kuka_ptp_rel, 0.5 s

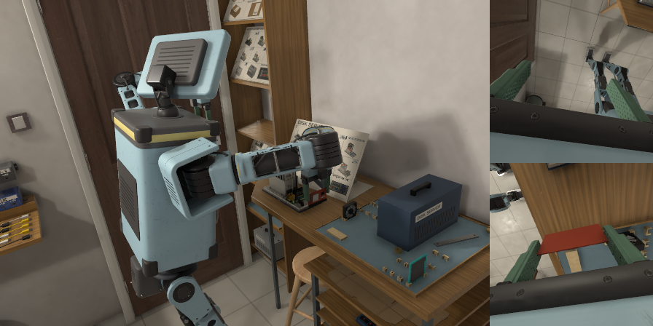R joints 107 30 -110 91 -84 73 149, 490 -154 122, 0 0 -100, 100 0 0, 89. L joints 13 118 11 119 121 -88 31, 312 410 348, 0 0 -100, 0 -100 0, 110. Torso joints 507. Base. Camera -308 -1102 791, 43 81 -39, 85 -51 -12

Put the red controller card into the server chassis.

R: PTP_REL {A1 -2.97, A2 -18.89, A3 3.65, A4 -19.27, A5 2.77, A6 3.13, A7 -0.03}
R: GRIP(78.9)
